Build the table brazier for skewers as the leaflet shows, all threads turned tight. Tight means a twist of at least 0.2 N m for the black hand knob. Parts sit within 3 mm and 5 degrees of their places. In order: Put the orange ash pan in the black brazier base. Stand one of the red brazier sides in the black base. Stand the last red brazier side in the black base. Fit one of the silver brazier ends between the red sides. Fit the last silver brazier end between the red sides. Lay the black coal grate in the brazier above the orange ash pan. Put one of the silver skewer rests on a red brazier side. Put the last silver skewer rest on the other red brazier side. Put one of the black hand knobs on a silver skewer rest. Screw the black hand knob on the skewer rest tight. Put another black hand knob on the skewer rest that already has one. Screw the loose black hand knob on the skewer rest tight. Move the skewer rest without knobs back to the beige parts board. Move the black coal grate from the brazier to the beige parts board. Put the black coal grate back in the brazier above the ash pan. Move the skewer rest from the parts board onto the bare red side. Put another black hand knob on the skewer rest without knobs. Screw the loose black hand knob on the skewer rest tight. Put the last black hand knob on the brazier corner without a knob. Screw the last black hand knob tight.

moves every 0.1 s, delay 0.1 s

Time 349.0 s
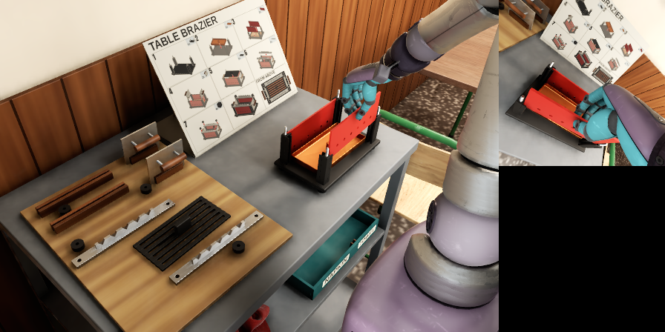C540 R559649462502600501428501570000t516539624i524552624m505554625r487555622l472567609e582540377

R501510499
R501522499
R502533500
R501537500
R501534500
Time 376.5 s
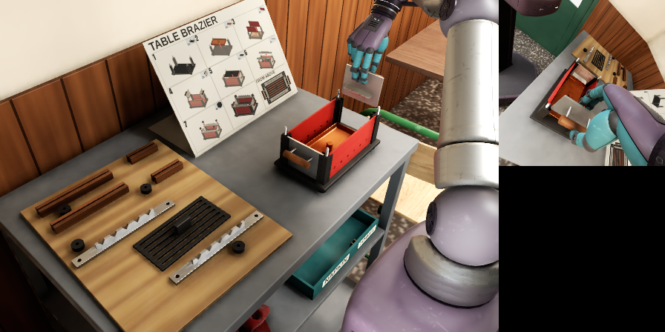C540 R570643495500600500433500426035t515520624i524570625m506570625r490543556l478542551e590580431

hold
hold
R501502496505502503500
R502505493509503505500
R503507492509503506500
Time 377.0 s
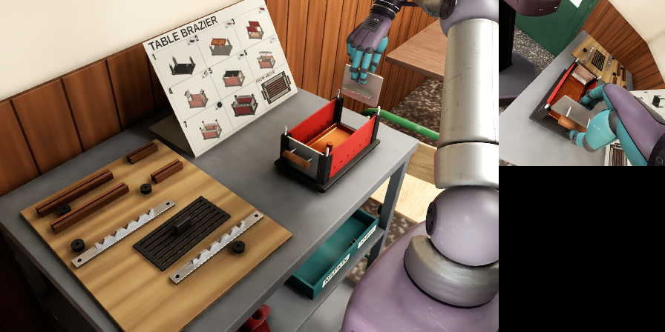C540 R569643495499600502432500427035t515520624i524570625m506570625r490543556l478542551e592577429

R502508493507502505500
R501508496t502517496
R500508498
R502506497
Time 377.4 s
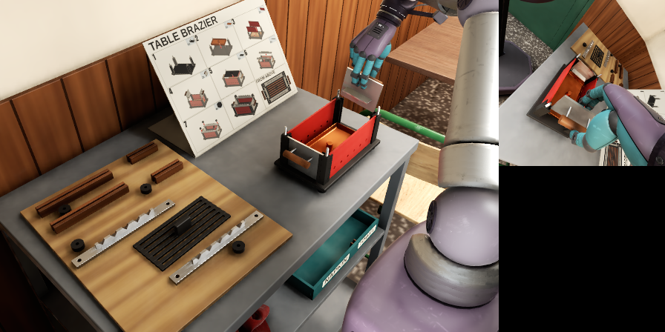C540 R570646494494599509430502428035t515520624i524570625m506570625r490543556l478542551e595574426

R503504496
R501503497498500498500
R498503499496500495500
R495506502494500493500
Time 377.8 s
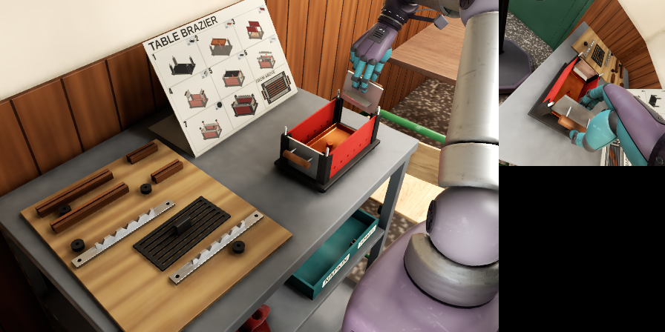C540 R571648493494599509430502428035t515520624i524570625m506570625r490543556l478542551e595574427

R494510503493500492500
R496514502
R497519501
R499527500
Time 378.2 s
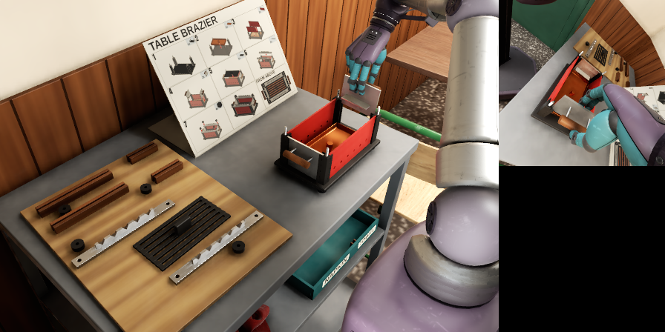C540 R569651494501600502431503428035t515520624i524569625m506570625r490543556l478542551e591579431

R499534500
R499536499
R499533499
R500526499
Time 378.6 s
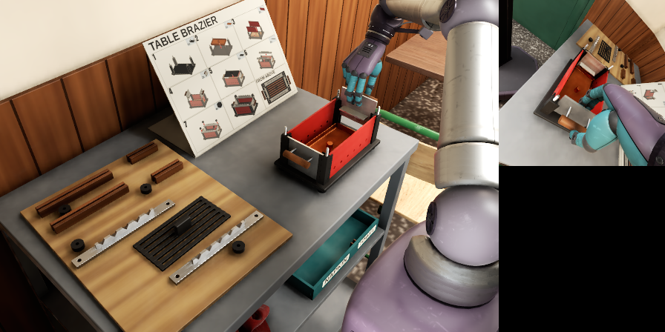C540 R569660494502600502431503428035t515520624i524569625m506570625r490543556l478542551e591582432

R500518498
R500511498
hold
hold
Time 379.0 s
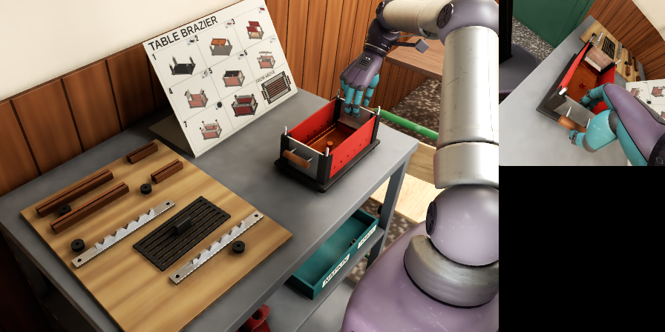C540 R569667494502600502431503428035t515520624i524569625m506570625r490543556l478542551e592585434

hold
R500499499
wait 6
Rt503518497
Rt503517497i499492499m500493498
Rt501508499i500496499m500497499
Rt499500500i500500499m499500500
Rt500498500i500502500m500502500
Rt500496500i500504500m500504500
Rt500494500i500509501m500509500r500498502l500499502
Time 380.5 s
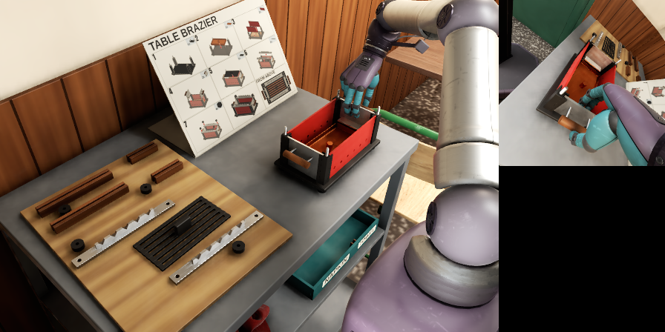C540 R569667494502600502431503428039t515518624i524571625m506571625r490543556l478542551e592585434

Rt500494500i500508500m500508500r500499504l500499503
Rt500498500i500505500m500505500r500497505l501498506
Rt500501500r500499506l500500504
Rr500500504l500500502
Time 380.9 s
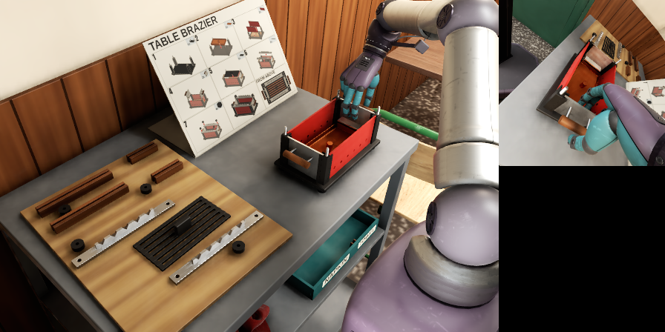C540 R569667494502600502431503428052t515513624i524579625m506579625r490540560l478540555e592585434

Rr500500504l500500502
R500493498r500500502
R500482498r500500502
R497467496500501500500l500500502
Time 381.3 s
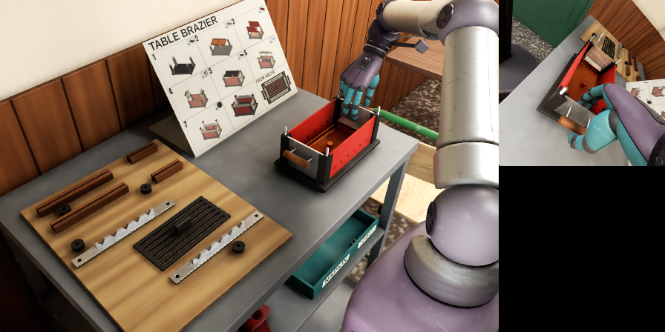C540 R569667494502600502431503428050t515514624i524579625m506579625r490540565l478540557e592584434

R493453493500503500500r500500501
R481452483500508500500
R466460472500514500500l501499501
R453474462499519500500
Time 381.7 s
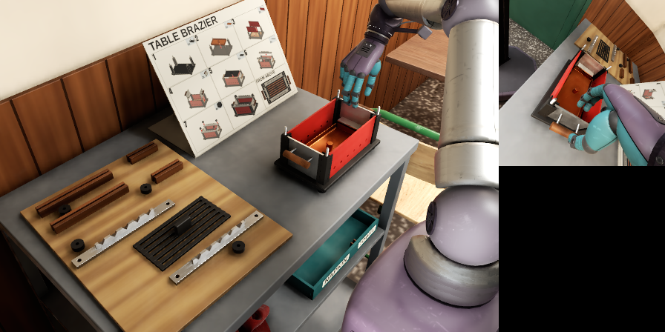C540 R566654492502600502428503431050t515514624i524579625m506579625r490540566l478540559e591575428

R446486456499523500500
R443493453499524501500
R442497452500525501500
R441498451500525501500
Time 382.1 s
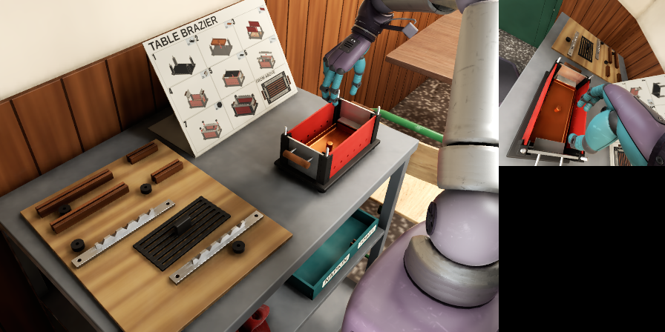C540 R550649479502600500414502449050t515514624i524579625m506579625r490540566l479539560e588561416

R441499451500525501500
R441499451500525501500
R442499451500525501500
R442499451500524501500
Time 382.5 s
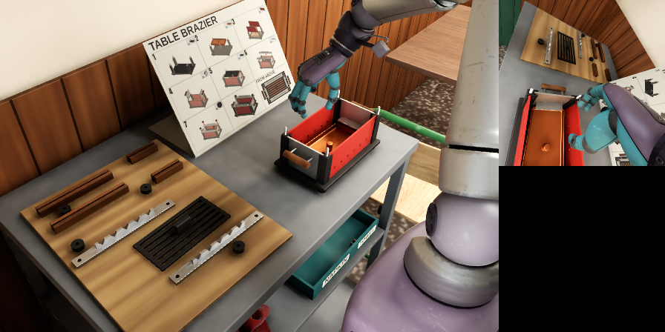C540 R534649466502600500404502471050t515514624i524579625m506579625r490540566l479539560e584553406

R442499451500524501500
R442499452500524500500
R442499452500525500500
R442499452500525501500
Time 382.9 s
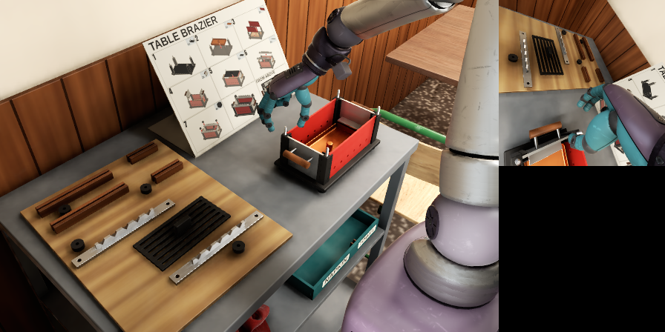C540 R514649450502600499400502499050t515514624i524579625m506579625r490540566l479539560e577544392

R442499452501525501500
R443500453501524501500
R444500453501524501500
R447501456500523501500
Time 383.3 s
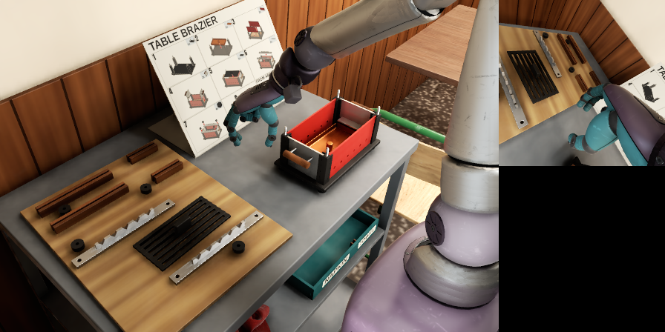C540 R497649435502600499403502525050t515514624i524579625m506579625r490540566l479539560e570541382

R453502461500520501500
R458504466500518501500e470499479
R462506469500516501500e468501479
R464510470500515501500e464503477
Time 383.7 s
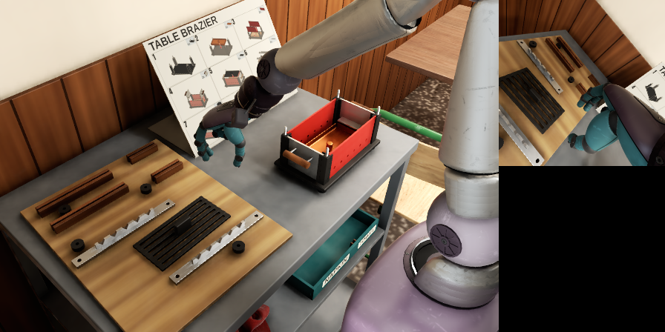C540 R482651423502600499411502545050t515514624i524579625m506579625r490540566l479539560e561540375

R465514471500515502500e459506472
R466519471501514501500e454509467
R467529472501514501500e444516462
R470538474501512501500
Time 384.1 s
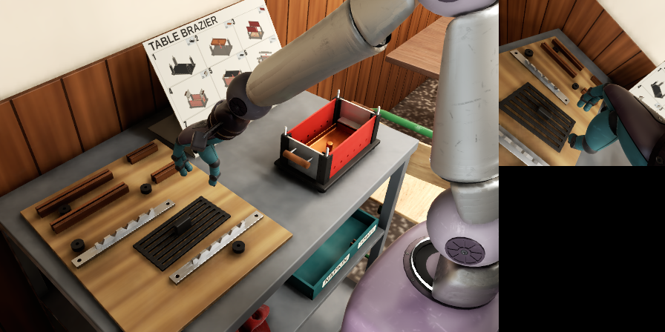C540 R472655415501600499419501558050t515514624i524579625m506579625r490540566l479539560e547543366

R477541481501509501500
R486536488501506501500
R495524494
R500513498
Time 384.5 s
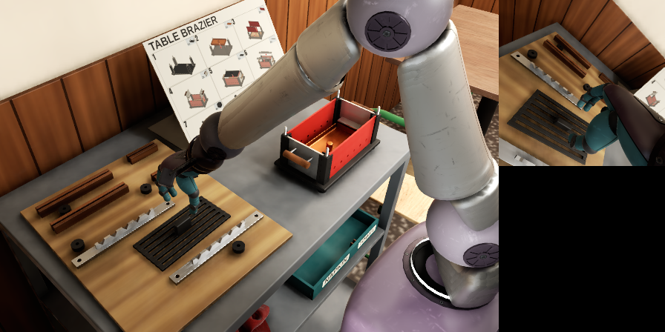C540 R464667409500600500425500566050t515514624i524579625m506579625r490540566l479539560e533549358

hold
hold
hold
hold
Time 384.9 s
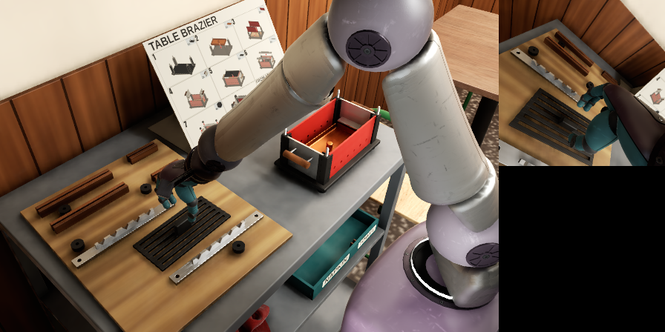C540 R464670408500600500425500567050t515514624i524579625m506579625r490540566l479539560e531550357

hold
hold
hold
R502499501
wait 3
R501500500t500501500i500499500m500499500
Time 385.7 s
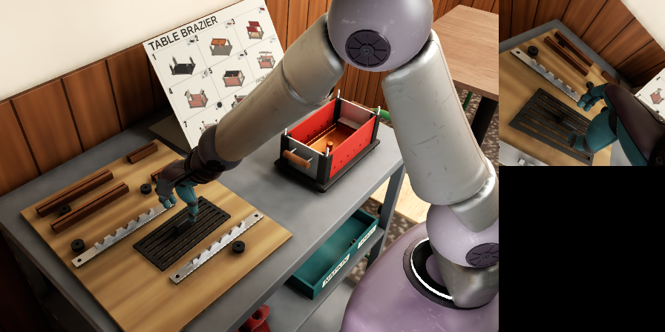C540 R464670409500600500425500567050t515514624i524579625m506579625r490540566l479539560e531550357

R502503499t500511500i500489500m500489500
R502507499t501509499i500496499m500496499l500500499
R503510498t500503500i500497500m500497500l500501500
R502511498t500503500i500496500m500496500l500501500
R502512499i500497501m500496501l500500501
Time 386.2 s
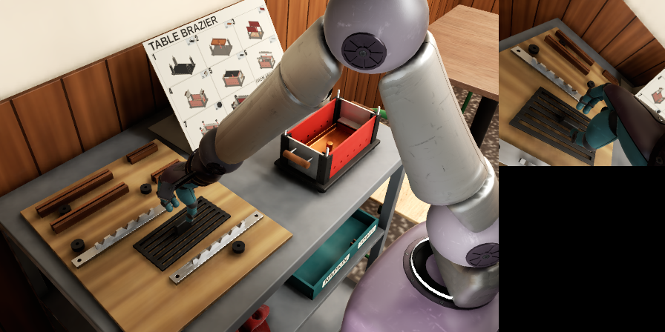C540 R465672408500600500425500567037t515522624i524574625m506574625r490540566l479539559e530551357

R502512499i500496500m500495500
R502512500t501507499i499496499m500497499l500500499
R501512500t502519495i499490498m500491497r500500497l500500497
R501512500t500503500i500498500m500498500r499500500l500500499
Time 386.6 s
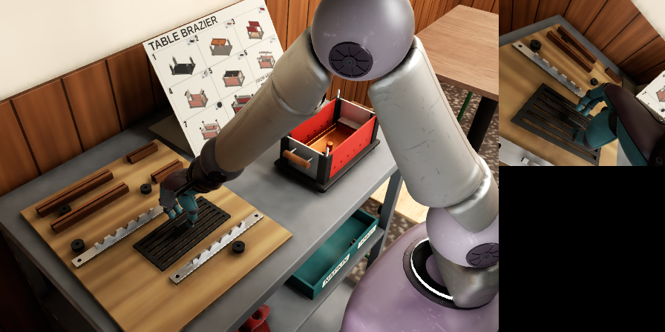C540 R465676408500600500425500567026t516527624i523568625m506568625r490540566l478539559e527553357

R501511500t500509498i500495499m500495499r500500498l501500499
R501508500t499489503i501505501m500505502r500500502l500500501
Rt499492502m500504501l500500501
hold
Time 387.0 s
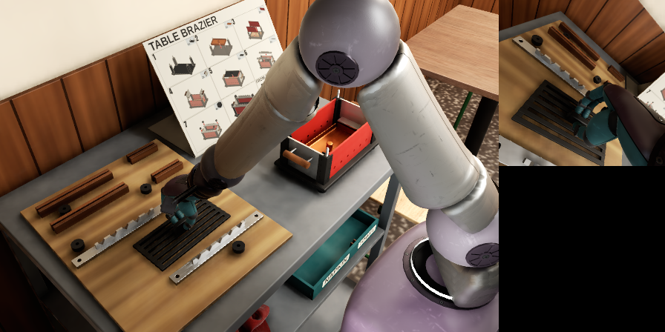C540 R465679408500600500425500567015t516534623i523563624m506564624r490540564l479539558e524555357

hold
Rt500499500
hold
Rt501508500i497494500m498492500
Rt501514500i498494500m498493501
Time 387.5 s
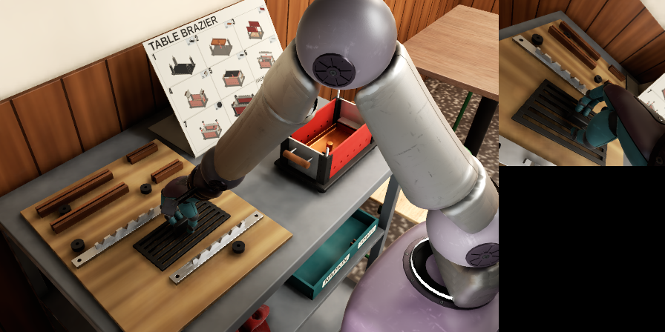C540 R465679408500600500425500567026t515527625i523567625m506567625r490540566l478539559e524555357

Ri498494500m498493501
Ri499493500m499493500
Rt500505499i499493500m500494499
Rt500508498i500493500m500493499
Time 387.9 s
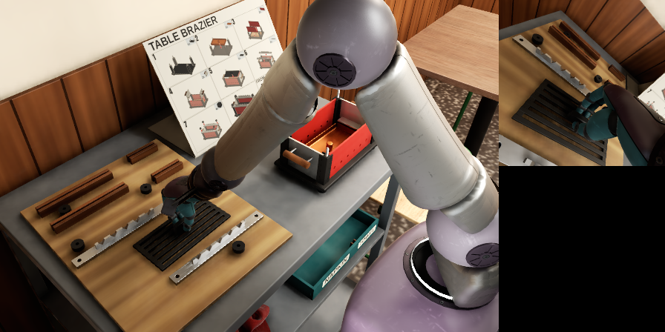C540 R465679408500600500425500567009t516536625i521560626m504560627r490540566l478539559e524555357

Rt500512496i500493499m501490497
Rt500514495
Rt500515494i499492498
Rt500517494
Rt500520492
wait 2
R502488500
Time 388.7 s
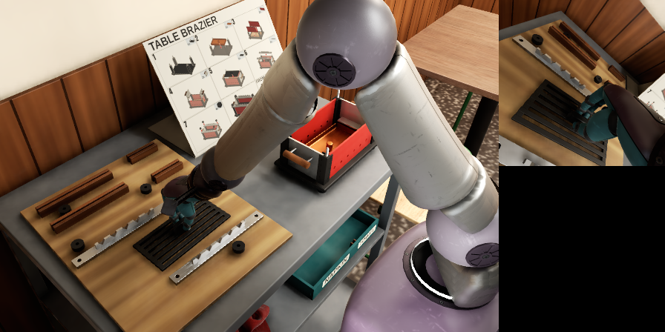C540 R465679408500600500425500567007t515537625i521558627m504558627r490540566l478539559e524555357

R502476500
R502456501
R503441502
R508431506
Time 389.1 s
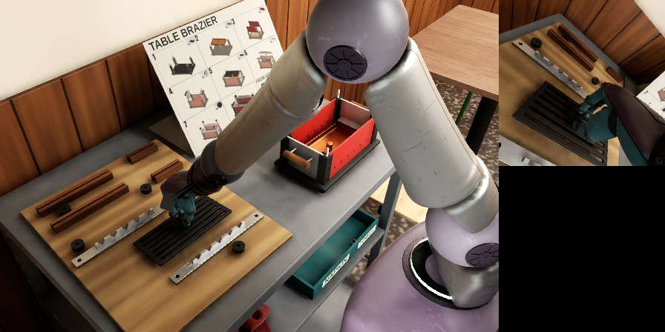C540 R465672408500600500425500567007t515537624i521559627m504559628r490540566l478539559e532550357

R517430512
R529437521
R541448529
R551464536
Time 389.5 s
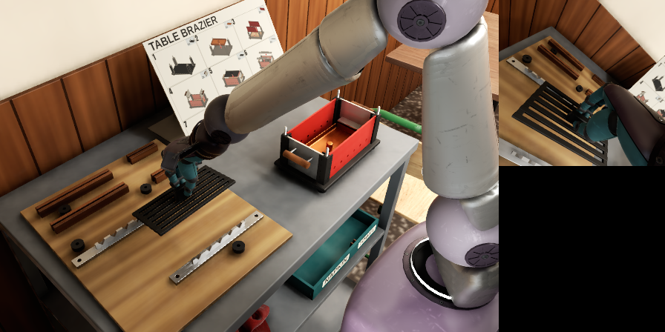C540 R470653412500600500425500567007t515538624i521559627m504559628r490540566l478539559e550542360

R557478541
R560489543
R561494544
R562497544
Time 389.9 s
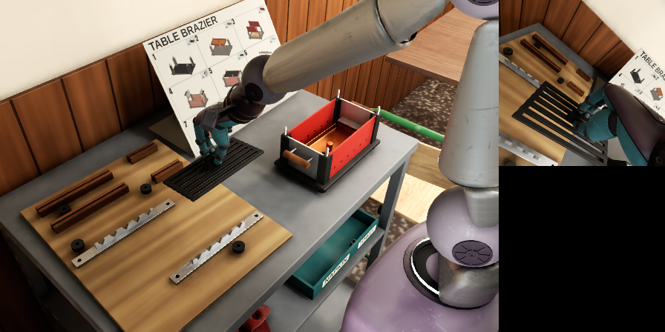C540 R486646425500600500425500567007t515538624i521559627m504559628r490540566l478539559e563539365

R563497545500500500500
R564498545
R564498545
R563498545
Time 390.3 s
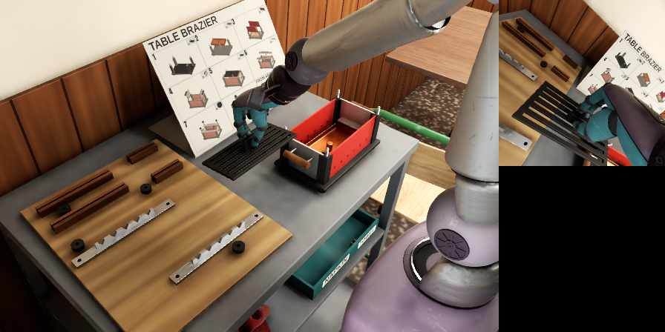C540 R502646437500600499426501567007t515538624i521559627m504559628r490540566l478539559e568538368

R563498545
R563498545
R563499545
R562499544
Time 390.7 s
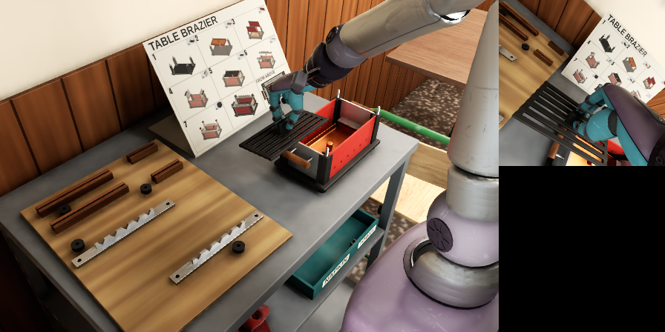C540 R523646453500600499426500567007t515538624i521559627m504559628r490540566l478539559e572539374

R561498543501501500500
R554498538
R546498531
R535499524
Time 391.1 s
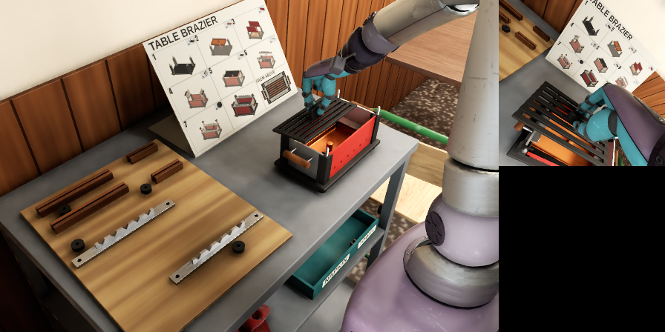C540 R540646466500600500426500567007t515538624i521559627m504559628r490540566l478539559e574541382

R526501517
R517507511
R510513505
R505518502
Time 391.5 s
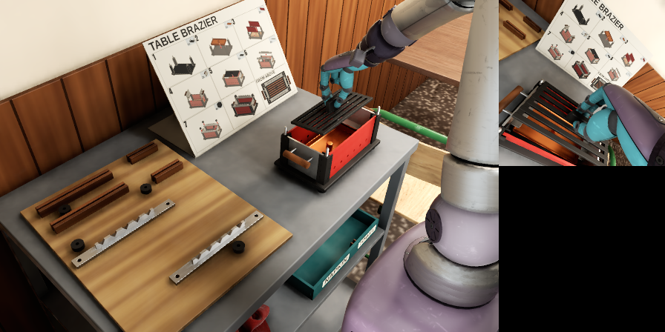C540 R548647472500600500426500567007t515538624i521559627m504559628r490540566l478539559e576542386

R502519500
R501514499
hold
R500502498500500500500
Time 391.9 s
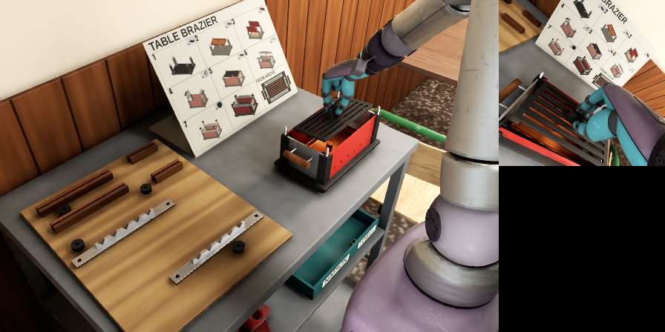C540 R549653472500600500426500567007t515538624i521559627m504559628r490540566l478539559e576544390

hold
hold
hold
hold
hold
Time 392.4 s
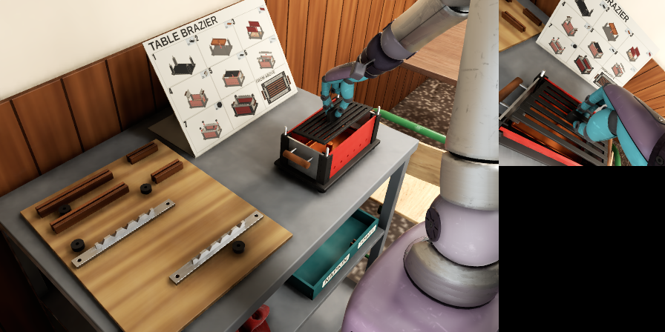C540 R549654472500600500426500567007t515538624i521559627m504559628r490540566l478539559e576544390

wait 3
R502505498500497503500
R503513497500495506500
R504525497500496507500
R503532498
R501531498
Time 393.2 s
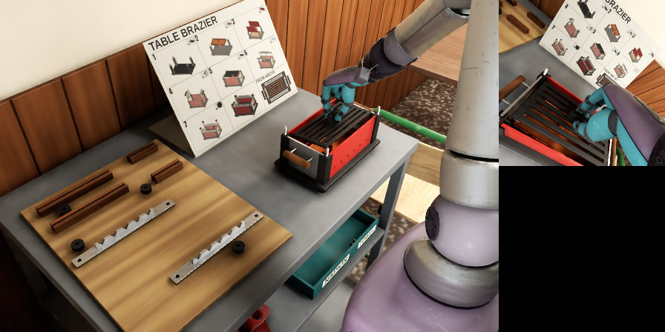C540 R549658472495600499424497564007t515538624i521559627m504559628r490540566l478539559e580546396

R500525498
R500517499
R501511499
R501506499
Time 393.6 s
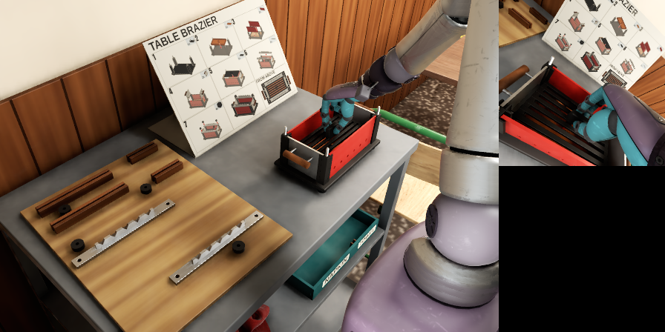C540 R549667472494600499424496564007t515538624i521559627m504559628r490540566l478539559e582549401

R501503499
hold
hold
hold
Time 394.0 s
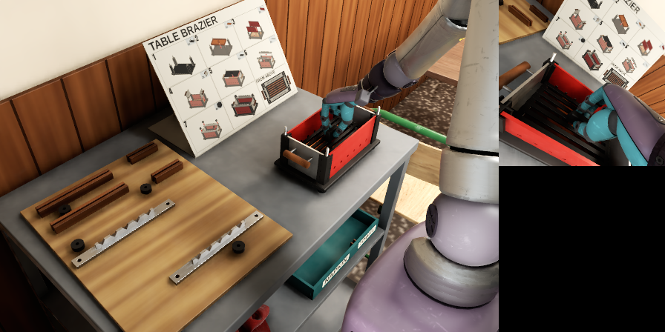C540 R549668472494600499424495564007t515537624i521559627m504559628r490540566l478539559e583550402

hold
R500500499t499501500i500495499m500495498
Rt500501500i500499500m500499500
Rt500498500i499502500m500502500
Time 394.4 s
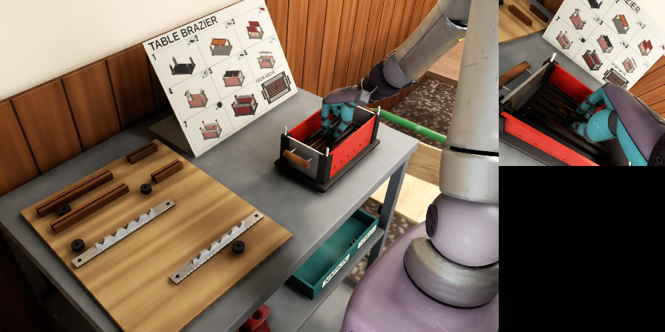C540 R549668472493600500424495564009t515535625i521559627m504558627r490540566l478539559e583550402

Rt500498499i499505500m500505500
Rt500492499i499508499m500510499
Rt500492500i501508499m501507499
Rt500495500i502503499m502503499
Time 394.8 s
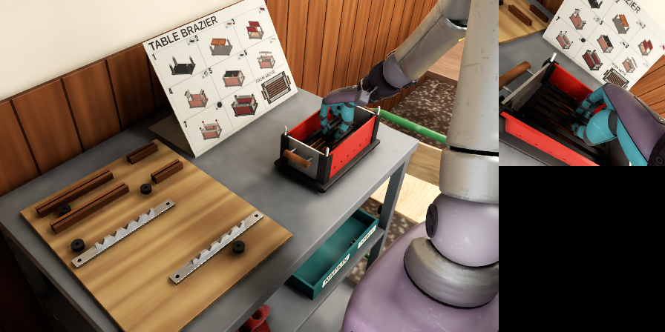C540 R549668472494600499424495564019t515531624i520565627m504565627r490540566l478539559e583550402

Rt500499500i503500499m502499499
Ri502498499
hold
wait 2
R501488499
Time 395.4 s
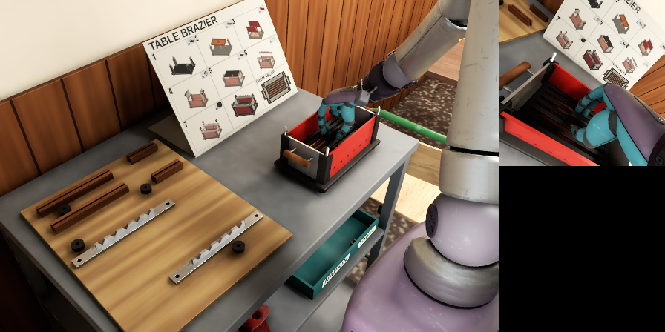C540 R549668472494600499424495564023t515528624i523565625m506566626r490540566l478539559e583550402

R500475499
R496458497
R489447494
R472451488500500499500
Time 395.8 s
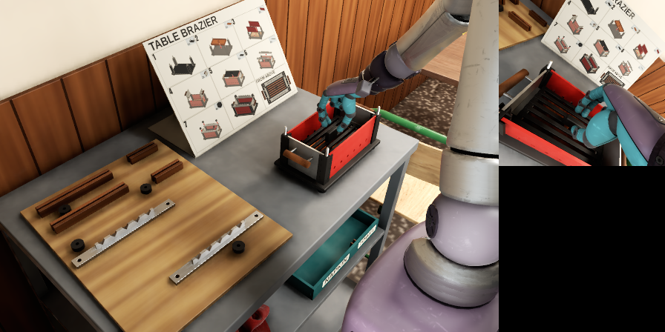C540 R548659471493600500424495564023t515528624i523565625m506566626r490540566l478539559e580546395

R455462482
R440478477500501499500
R432489475500501499500
R429495473500501499500
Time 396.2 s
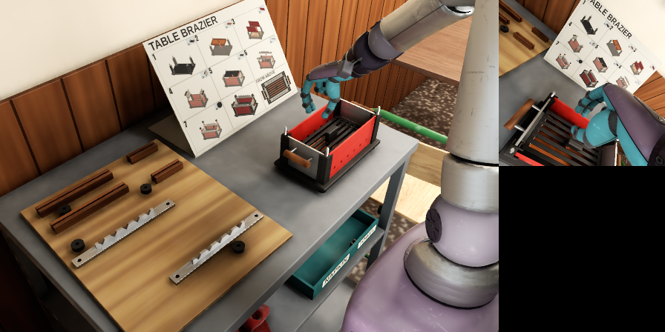C540 R533649465495600500424496565023t515528624i523565625m506566626r490540566l478539559e574542385

R428498472500501499500
R428498472500502499500
R429499470
R431499466501502499500
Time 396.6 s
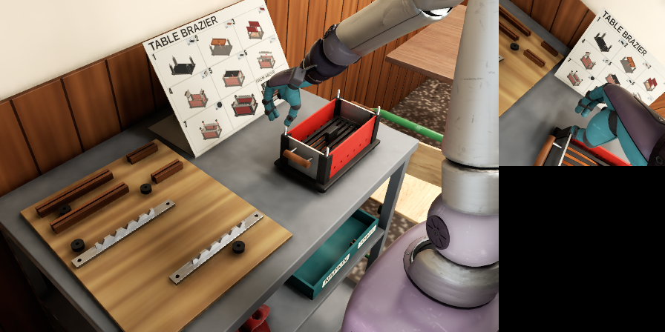C540 R511649457496600499425498566023t515528624i523565625m506566626r490540566l478539559e568541382

R435499459
R443499450501502499500
R452499442
R464499435500502499500
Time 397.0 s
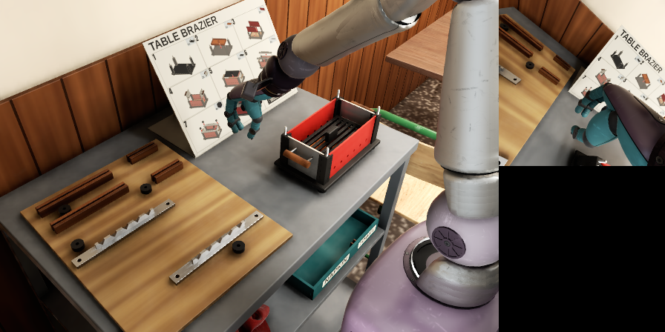C540 R494649445498600500426498567023t515528624i523565625m506566626r490540566l478539559e561541377

R475500431e495495457
R483502430500501499500e501495459
R489504432e505496463
R491510433500501499500e500498465
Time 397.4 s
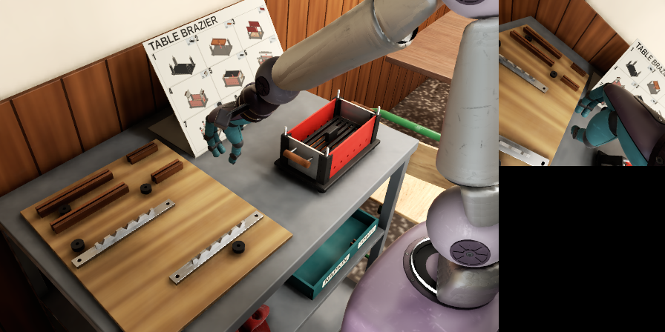C540 R486650425499600501427499568023t515528624i523565625m506566626r490540566l478539559e558540365

R492519433e492502463
R492531437e478507461
R494543445500501500500
R496548459
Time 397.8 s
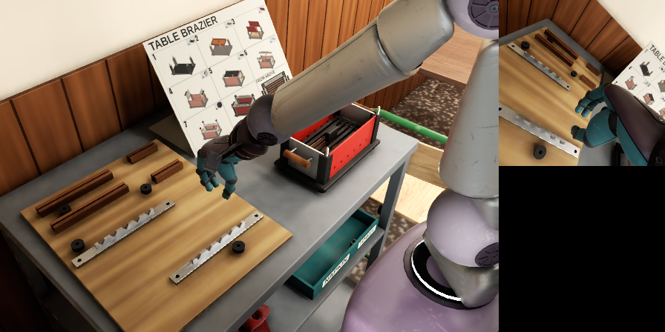C540 R484658403500600501427500569023t515528624i523565625m506566626r490540566l478539559e553541350

R498546474499501500500
R500535487
R501521495
hold
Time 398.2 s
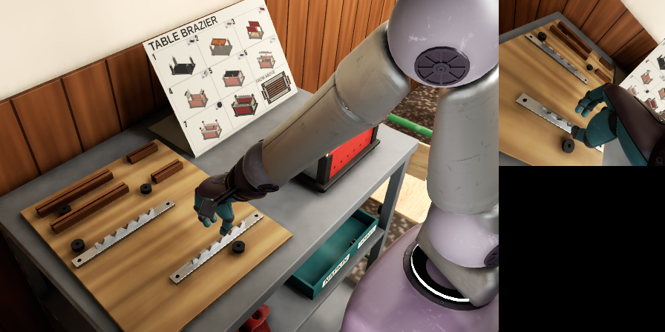C540 R483670397500600500428500569023t515528624i523565625m506566626r490540566l478539559e541547342

hold
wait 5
R501500501
hold
hold
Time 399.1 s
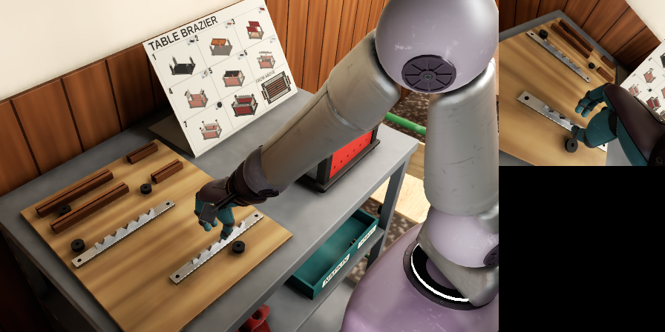C540 R483671397500600500428500569023t515528624i523565625m506566626r490540566l478539559e540547342

hold
hold
R501508500
R501517501
R501524501
